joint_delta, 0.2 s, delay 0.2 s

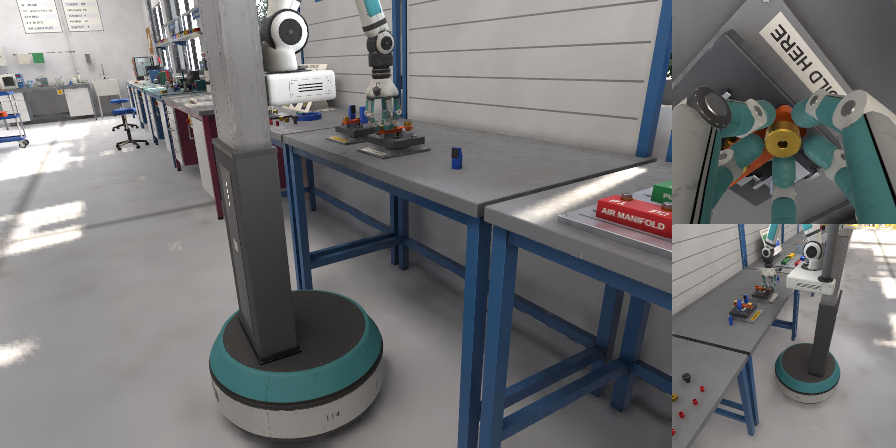R joints 1 17 144 0 19 -87, 372 -4 913, 0 0 -100, 6 100 0, 31, tips 0 -23 146, 22 -7 146, 13 19 146, -14 19 146, -22 -7 147. Torso joints 741. Base. Camera -394 -1323 1150, 37 86 -35, 91 -42 -6

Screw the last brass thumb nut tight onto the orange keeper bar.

R499501499498501157499t500500500i500500500m499499500r500500500l501501500 B500500500
